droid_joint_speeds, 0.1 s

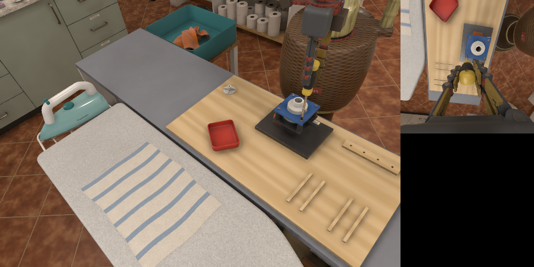R joints 1 5 19 90 0 65 -81, 577 -6 288, -1 1 -100, -98 18 1, 31. Torso joints 247. Camera 1192 33 747, -56 -35 -75, -41 90 -12

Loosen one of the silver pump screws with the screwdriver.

[0.02, -0.01, 0.01, 0.00, 0.02, -0.02, -2.19, 0.84, 0.000]
